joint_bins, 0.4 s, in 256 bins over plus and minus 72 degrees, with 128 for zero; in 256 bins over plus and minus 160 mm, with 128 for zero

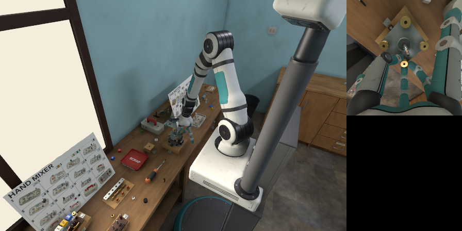R joints 30 26 135 23 14 44, 407 -170 122, 14 3 -99, -9 -99 -5, 17, tips 0 -16 147, 107 -35 134, 10 13 147, -10 14 147, -108 -35 133. Torso joints 742. Base. Camera -21 662 958, 41 -69 -60, -85 -52 2

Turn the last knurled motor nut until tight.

131 131 121 125 141 58 41 128 125 127 131 127 125 130 131 127 126 131 127 125 127 125 128 128 128 128
